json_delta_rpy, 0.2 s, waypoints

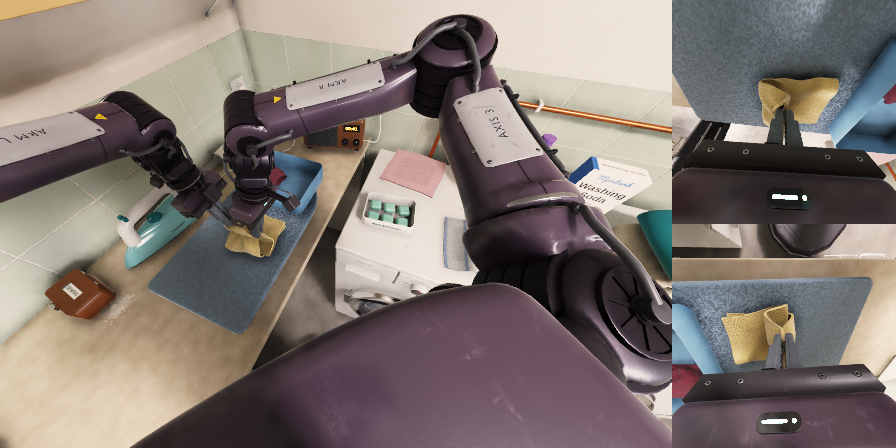R 480 -6 1025, -1 24 -97, -70 70 18, 4. L 551 50 1022, -22 -23 -95, 70 -71 1, 3. Base. Camera 121 -34 1490, 51 -27 -82, -47 -88 0

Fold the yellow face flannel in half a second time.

{"right": {"position": {"x": -27.7, "y": 26.4, "z": 13.5}, "rotation": {"roll": -3.4, "pitch": -2.1, "yaw": -0.4}, "grip": 0.00}, "left": {"position": {"x": -26.7, "y": 32.1, "z": 14.4}, "rotation": {"roll": 0.7, "pitch": 0.3, "yaw": 0.0}, "grip": 0.00}, "base": {"forward": -0.1, "left": -0.1, "turn_left": 0.0}}
